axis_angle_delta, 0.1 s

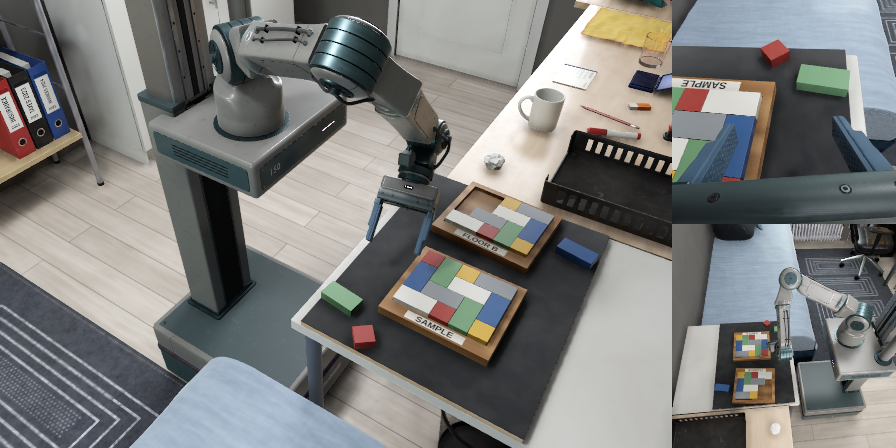R 457 -68 94, 14 -78 -61, -99 -17 0, 87. Base. Camera 797 -791 852, -41 62 -67, 84 55 0

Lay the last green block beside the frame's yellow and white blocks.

position: -1.9 -4.5 -0.2; rotation: 0.04 0.03 -1.00 9.5
base: 0.0 0.0 0.0
